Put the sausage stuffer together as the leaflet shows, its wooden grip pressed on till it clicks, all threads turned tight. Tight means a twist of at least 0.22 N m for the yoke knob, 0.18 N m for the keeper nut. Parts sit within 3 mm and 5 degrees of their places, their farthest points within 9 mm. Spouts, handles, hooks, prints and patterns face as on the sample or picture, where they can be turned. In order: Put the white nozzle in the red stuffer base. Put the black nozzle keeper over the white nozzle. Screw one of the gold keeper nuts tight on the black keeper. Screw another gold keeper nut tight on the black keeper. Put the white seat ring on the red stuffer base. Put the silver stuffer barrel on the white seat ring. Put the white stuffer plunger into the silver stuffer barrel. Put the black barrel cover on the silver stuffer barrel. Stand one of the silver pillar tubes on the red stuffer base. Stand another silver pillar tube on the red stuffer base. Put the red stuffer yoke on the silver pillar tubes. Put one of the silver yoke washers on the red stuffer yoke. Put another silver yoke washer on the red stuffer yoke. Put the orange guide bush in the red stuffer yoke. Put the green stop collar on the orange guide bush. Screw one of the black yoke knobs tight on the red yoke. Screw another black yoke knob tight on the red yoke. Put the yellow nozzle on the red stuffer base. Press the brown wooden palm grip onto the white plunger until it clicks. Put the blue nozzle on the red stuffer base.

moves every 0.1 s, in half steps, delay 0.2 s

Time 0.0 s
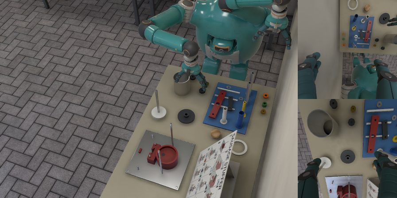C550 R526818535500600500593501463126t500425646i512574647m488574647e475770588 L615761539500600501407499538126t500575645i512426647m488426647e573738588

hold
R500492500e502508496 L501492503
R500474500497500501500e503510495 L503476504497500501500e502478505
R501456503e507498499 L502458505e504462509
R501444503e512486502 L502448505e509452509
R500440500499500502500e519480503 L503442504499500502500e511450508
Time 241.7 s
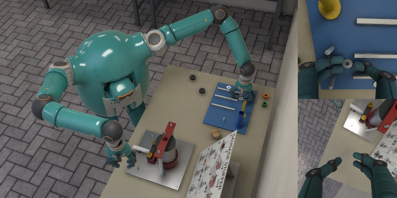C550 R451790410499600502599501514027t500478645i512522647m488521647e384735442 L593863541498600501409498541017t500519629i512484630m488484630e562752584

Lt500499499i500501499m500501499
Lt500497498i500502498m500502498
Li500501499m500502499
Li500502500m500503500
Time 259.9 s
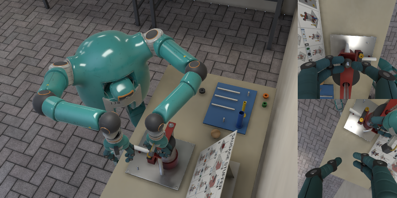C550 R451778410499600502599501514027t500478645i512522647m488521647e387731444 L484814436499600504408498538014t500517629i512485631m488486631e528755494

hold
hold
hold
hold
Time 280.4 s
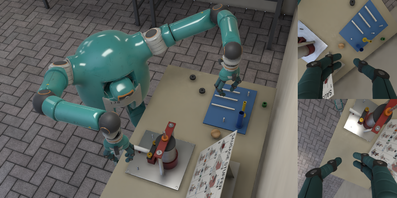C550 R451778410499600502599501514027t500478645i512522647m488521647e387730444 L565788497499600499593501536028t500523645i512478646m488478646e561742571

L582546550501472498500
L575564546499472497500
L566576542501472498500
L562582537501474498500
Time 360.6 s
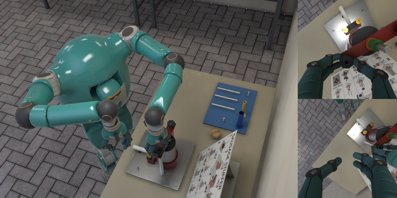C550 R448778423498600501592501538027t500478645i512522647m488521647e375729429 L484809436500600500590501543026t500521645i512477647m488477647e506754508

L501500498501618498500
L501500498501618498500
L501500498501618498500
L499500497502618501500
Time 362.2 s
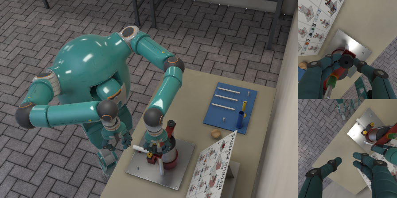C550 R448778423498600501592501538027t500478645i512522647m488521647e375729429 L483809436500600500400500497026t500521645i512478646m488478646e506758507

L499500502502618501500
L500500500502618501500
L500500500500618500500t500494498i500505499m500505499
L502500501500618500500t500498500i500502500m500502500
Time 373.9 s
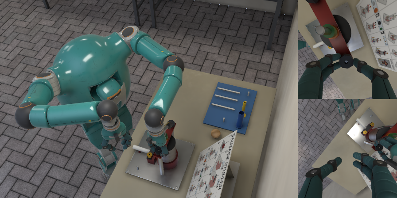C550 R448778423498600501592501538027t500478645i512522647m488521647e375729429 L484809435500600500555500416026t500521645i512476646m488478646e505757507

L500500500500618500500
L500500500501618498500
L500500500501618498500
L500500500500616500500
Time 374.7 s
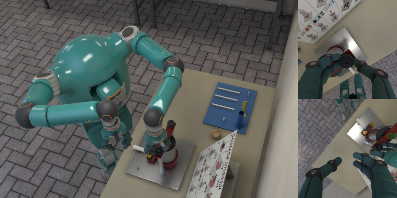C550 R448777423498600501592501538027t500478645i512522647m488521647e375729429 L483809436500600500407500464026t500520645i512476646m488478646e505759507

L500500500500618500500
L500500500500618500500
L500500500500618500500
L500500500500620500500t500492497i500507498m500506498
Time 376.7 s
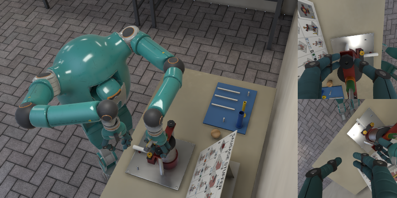C550 R448778423498600501592501538027t500478645i512522647m488521647e375729429 L483809436500600500411500545033t500525645i512475646m488475646e506759507

L501500498498382499500
L503500499498382499500
L503498499499384502500
L503498499499382502500
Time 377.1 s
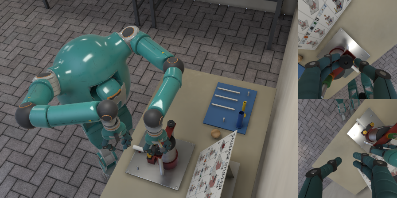C550 R448778423498600501592501538027t500478645i512522647m488521647e375729429 L483810435500600500409500459034t500526645i512475646m488475646e505759506

L503500499500382500500
L503500499500382500500t500501500
L503500499500382500500
L502500501500382500500
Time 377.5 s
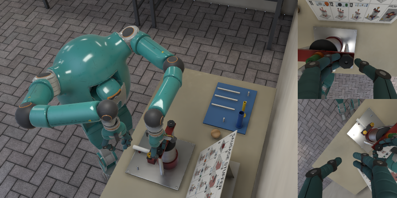C550 R448778423498600501592501538027t500478645i512522647m488521647e375729429 L484809435500600500474500403034t500526645i512475646m488475646e505758507

L502500501498384499500
L502500501498382499500
L501500503499382502500
L501500503499382502500
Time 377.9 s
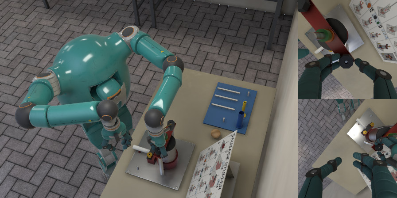C550 R448778423498600501592501538027t500478645i512522647m488521647e375729429 L484809435500600500558500419035t500527645i512475646m488475646e505757507

L501500503500382500500
L501500503500384500500
L499500502497384501500t500496500i500504500m500503500
L498500504497382501500m500504500
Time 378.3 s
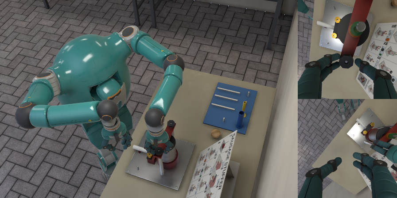C550 R448778423498600501592501538027t500478645i512522647m488521647e375729429 L484809436500600500600500495035t500527645i512475646m488475646e506756507

L498500504500390500500t500496500i500504500m500504500
L500500500500432500500t500496500i500499500m500499500
L501500498500474500500t500497499i500503499m500502499
Lt500489496i500509497m500509497
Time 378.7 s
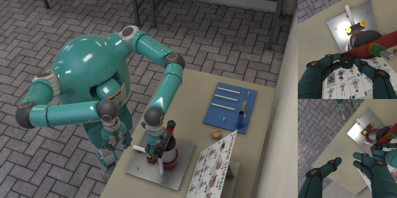C550 R448778423498600501592501538027t500478645i512522647m488521647e375729429 L484809436500600500569500572030t500524645i512477647m488477647e506754508

Lt500482493i500516495m500515496
L500500500500510500500t500480491i500517494m500515495
L500500500500550500500t500482493i500515495m500513496
L500500500500592500500t500486495i500512497m500509498
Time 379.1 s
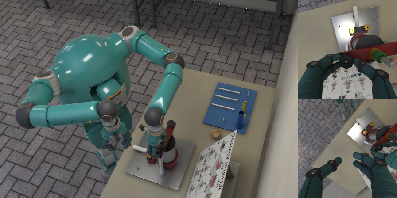C550 R448778423498600501592501538027t500478645i512522647m488521647e375729429 L484809436500600500561500580026t500522645i512478646m488479646e506754508

L501500498502612501500
L501500498503616499500
L501500498501616498500
L501500498501616498500
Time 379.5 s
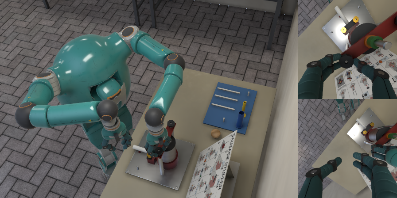C550 R448777423498600501592501538027t500478645i512522647m488521647e375729429 L484809436499600500594501533026t500521645i512478646m488479646e506755508

L500500500501616498500
L500500500500616500500
L501500498500616500500t500485495i500513496m500510497
L501500498501616498500t500483494i500515495m500512496
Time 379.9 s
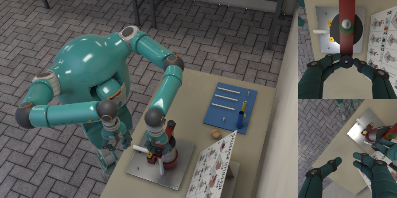C550 R448778423498600501592501538027t500478645i512522647m488521647e375729429 L484809435500600500586500449026t500522645i512478646m488479646e506757507

L500500500501616498500t500485495i500513496m500510497
L500500500501616498500t500483494i500515495m500512496
L500500500500616500500t500481492i500516494m500513495
L500500500500616500500t500480492i500517494m500514495
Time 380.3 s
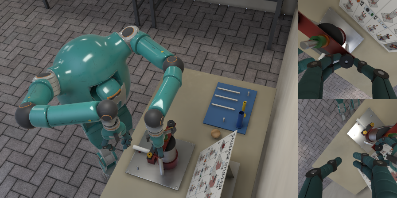C550 R448778423498600501592501538027t500478645i512522647m488521647e375729429 L484809435500600500516500401026t500522645i512478646m488479646e505758507

L500500500500616500500
L500500500500612500500
L500498500498590499500
L501498498498568499500
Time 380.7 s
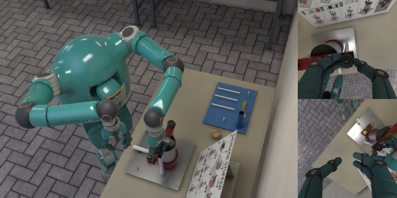C550 R448778423498600501592501538027t500478645i512522647m488521647e375729429 L483810435499600500435500424025t500521645i512478646m488479646e505758507

L499500497500558500500
L499498497500554500500
L501500498500488500500
hold
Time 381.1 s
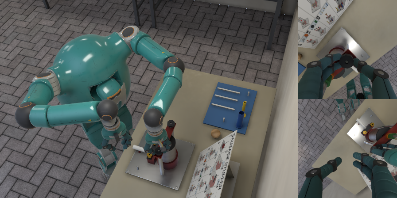C550 R448777423498600501592501538027t500478645i512522647m488521647e375729429 L483810436500600500404500471025t500521645i512478646m488480645e506759507

hold
hold
hold
Lt500486495i500513496m500509497
Lt500496499i500504499m500503499
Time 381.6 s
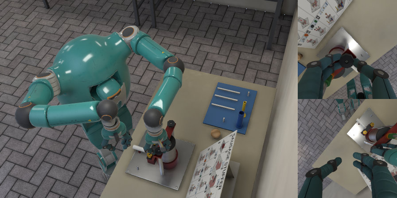C550 R448778423498600501592501538027t500478645i512522647m488521647e375729429 L483810436500600500406500467025t500521645i512478646m488480645e506759507

Lt500501500i500499500m500499500
L501496498t500502500i500498500m500498500
L499470497t500503500i500497500m500497500
L504444500500496500500
L532444508497480501500t500502500i500499500
L565464518497462501500m500498500
L592482523497448501500t500502500i500499500m500498501
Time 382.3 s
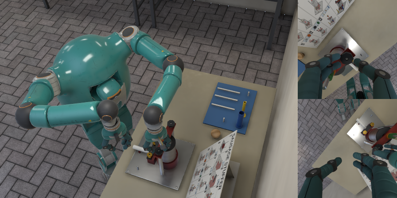C550 R448778423498600501592501538027t500478645i512522647m488521647e375729429 L484803436500600500406500466032t500525645i512475646m488477646e505755507

L603494527496440503500m500498501
L608500532496438503500
L605500537496438503500t500496500i500504500m500504500
L601502544496436503500m500505500
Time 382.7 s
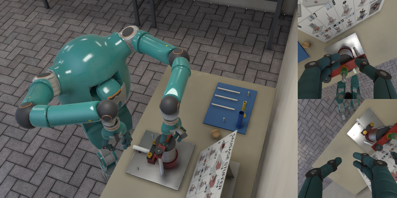C550 R448778423498600501592501538027t500478645i512522647m488521647e375729429 L502798440499600498425498434036t500527645i512474646m488475646e513753514

L598500549498436504500t500495500i500505500m500505500
L595500556498438504500t500496500i500505500m500505500
L591500564498438504500t500496500i500505500m500504500
L588502569497438505500t500497499i500502499m500502499
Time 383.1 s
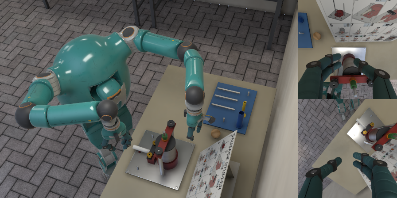C550 R448778423498600501592501538027t500478645i512522647m488521647e375729429 L524798449498600495464495407028t500523645i512478646m488479647e522754525

L586500568497438505500t500491497i500507498m500507498
L586500568497440505500t500497500i500502500m500502500
L586500568497440505500t500493498i500506499m500506499
L586502568497438505500t500504502i500498501m500497501
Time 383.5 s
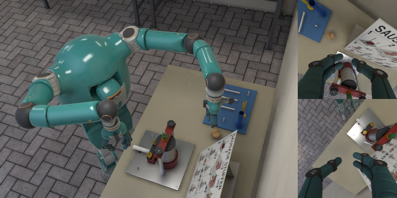C550 R448778423498600501592501538027t500478645i512522647m488521647e375729429 L544798463498600492511492401017t500518644i512483646m488483646e530755540

L585504570497438505500m500497501
L581514574498436508500
L575526576498436508500
L566540577498436508500
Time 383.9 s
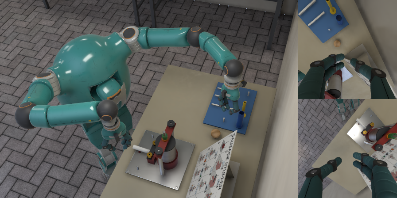C550 R448778423498600501592501538027t500478645i512522647m488521647e375729429 L564799478497599489555492417016t500517645i512484646m488484646e534755551

L556552579498436508500
L548560580499438511500
L542564579499440511500
L539564577498440508500
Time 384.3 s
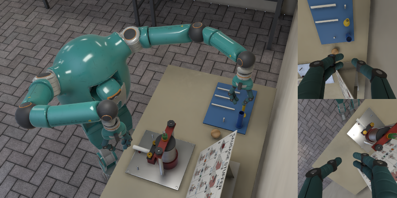C550 R448778423498600501592501538027t500478645i512522647m488521647e375729429 L579807495497599486588496453019t500519646i512483646m488483647e537759563

L538562574498442508500
L532550560498454508500
L525536543500466504500
L513518523499482502500
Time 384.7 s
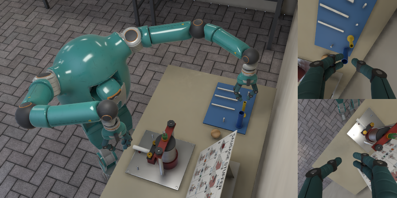C550 R448778423498600501592501538027t500478645i512522647m488521647e375729429 L588821511496599483600503497019t500519646i512483646m488483647e538764575

hold
hold
hold
L498522490
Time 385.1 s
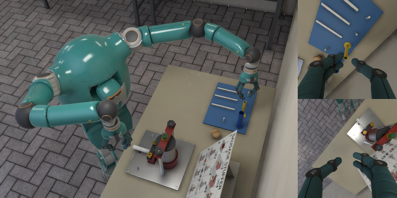C550 R448778423498600501592501538027t500478645i512522647m488521647e375729429 L591826517497598482599506513019t500519646i512483646m488483647e538765578

L499544484
L499550484
L498544490t500496500i500503500m500504500
L500526496t500495500i500504500m500505500
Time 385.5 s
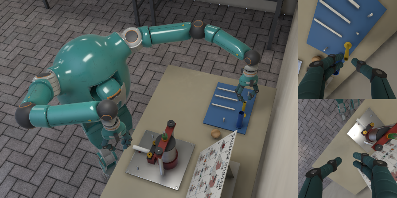C550 R448778423498600501592501538027t500478645i512522647m488521647e375729429 L591830515497598482599506513019t500519646i512483646m488483647e538767576

Lt500495500m500505500
Lt500495500i500504500m500505500
Lt500495500i500504500m500505500
Lt500495500i500504500m500505500
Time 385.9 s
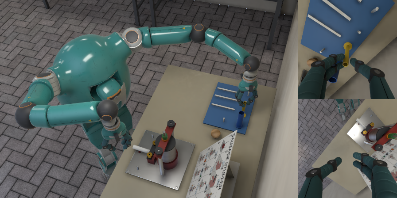C550 R448778423498600501592501538027t500478645i512522647m488521647e375729429 L591837514497598482599506513011t500514646i512486646m488487647e538770574

Lt500499500i500499500m500501500
Lt500496498i500502499m500503499
Lt500493497i500505498m500505498
Lt500492496i500506497m500506497
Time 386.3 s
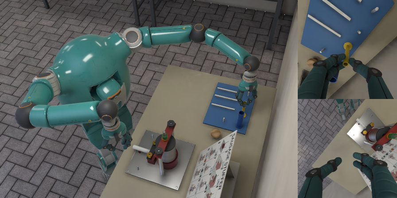C550 R448778423498600501592501538027t500478645i512522647m488521647e375729429 L591836514497598482599506513005t500511646i512488647m488490647e538770575

Li500507498m500506497
hold
Lm500505498
L500496500
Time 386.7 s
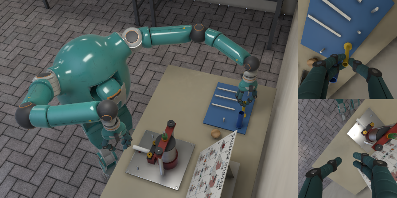C550 R448778423498600501592501538027t500478645i512522647m488521647e375729429 L591836514497598482599506513003t500510645i512488646m488491646e538770575

L500472500
L496448500
L478438504500508500500
L457442509500516500500
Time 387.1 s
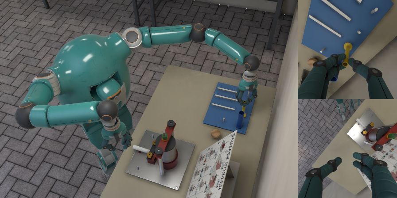C550 R448778423498600501592501538027t500478645i512522647m488521647e375729429 L591834514497598482599506513003t500510645i512489646m488492646e538769575

L432450514500526500500e488458557
L412456517500534500500
L401460516499536502500
L396466513501538503500
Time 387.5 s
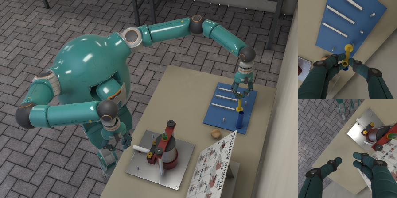C550 R448778423498600501592501538027t500478645i512522647m488521647e375729429 L582822516495598483600505501002t500510645i512489647m488492646e536761583

L396472504501538503500
L394478496499538502500i500507497
L394486487499538502500
L393492480501538503500
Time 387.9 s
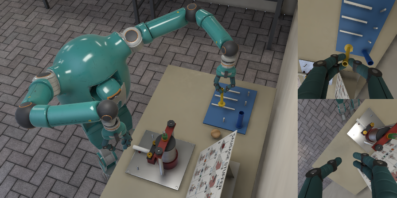C550 R448778423498600501592501538027t500478645i512522647m488521647e375729429 L560814519491598485596505474002t500510645i512489647m488492646e532754595

L394496474501538503500
L395498472501538503500
L396500470499538502500
L396500470499538502500e512504464
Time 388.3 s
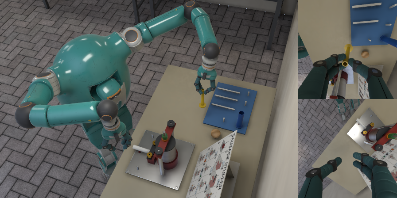C550 R448778423498600501592501538027t500478645i512522647m488521647e375729429 L536811516487598488585505447002t500510645i512489646m488492646e532753597

L397504468501536503500e515506449
L397506464501536503500e517512437
L401514457499538502500e517520421
L406520451499538502500
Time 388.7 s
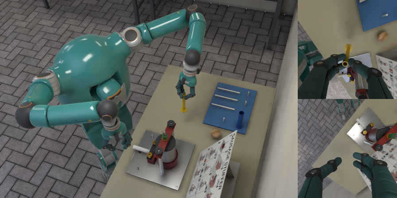C550 R448778423498600501592501538027t500478645i512522647m488521647e375729429 L513812510483598492566506426002t500510645i512489646m488492646e534754588

L411532446502538501500
L416536440500538500500
L423540437499536502500
L427542437499534502500
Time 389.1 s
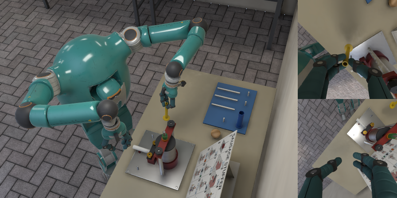C550 R448778423498600501592501538027t500478645i512522647m488521647e375729429 L492816500481598498542506410002t500510645i512489646m488492646e537760568

L440534446498530499500e479524412
L457524462498522499500e482514436
L477512479e489508469
L494506495499502502500e497504492
